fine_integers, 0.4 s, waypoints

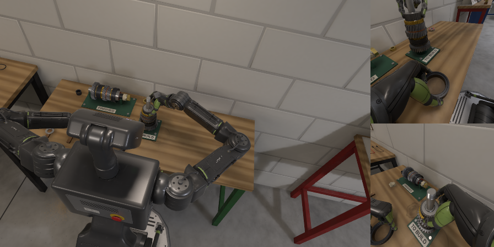R 476 9 943, -21 48 -85, 90 44 2, 35, tips 15 12 125, 15 79 125, 7 45 62, -10 42 56, -22 42 51. L 324 122 798, -30 -42 -86, -80 60 -1, 53, tips 15 -1 125, 15 -93 127, 6 -44 72, -10 -40 64, -21 -39 58. Base. Camera -280 -214 1895, 60 3 -80, 20 -97 12
47596,851,94279,-14037,-22577,-4224,3466,1497,1208,12460,1459,7869,12531,654,4479,6235,-981,4219,5615,-2199,4170,5066,32422,12186,79769,11718,-23665,3421,5287,1469,-56,12483,1532,-9286,12730,607,-4400,7220,-1022,-4034,6440,-2122,-3943,5804,0,0,0

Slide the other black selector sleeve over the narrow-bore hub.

47583,840,94342,-14034,-22582,-4241,3397,1446,1103,12459,1456,7936,12534,656,4485,6233,-994,4193,5642,-2132,4090,5117,32374,12191,79739,11714,-23665,3415,3613,1669,-3156,12283,1638,-7013,12879,609,-4409,6438,-1001,-4094,5718,-2137,-4084,5245,5,-3,0
